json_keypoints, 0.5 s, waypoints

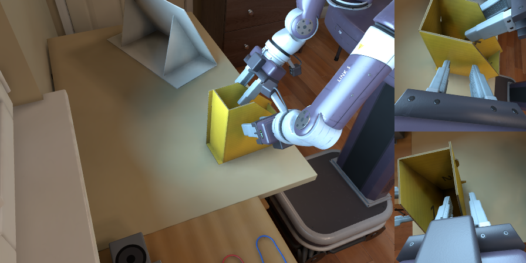R 495 -19 155, 63 0 -78, 6 -100 4, 35. L 503 87 147, 7 -74 -67, -100 -9 1, 40. Base. Camera 836 564 729, -25 -64 -73, -93 36 0
{"right": {"points": [419.9, -19.1, 248.7, 493.8, 8.9, 154.3, 496.9, -46.4, 156.5]}, "left": {"points": [494.9, 175.4, 227.9, 472.7, 84.0, 147.5, 532.8, 89.7, 147.1]}, "base": [0.0, 0.0, 0.000]}

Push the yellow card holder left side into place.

{"right": {"points": [373.8, -20.1, 309.6, 447.9, 7.9, 215.3, 451.0, -47.4, 217.6]}, "left": {"points": [491.3, 211.2, 260.2, 469.1, 119.6, 180.0, 529.3, 125.4, 179.6]}}
